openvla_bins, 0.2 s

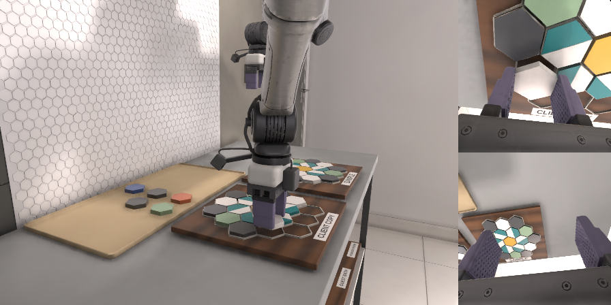R 100 -238 1172, 0 97 23, 47 -21 86, 94. L 76 115 620, 0 97 23, 47 -21 86, 47. Base. Camera 309, 0 -97 -23

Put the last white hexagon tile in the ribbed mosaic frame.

128 128 128 128 128 128 255 128 134 130 128 128 128 100 128 128 128
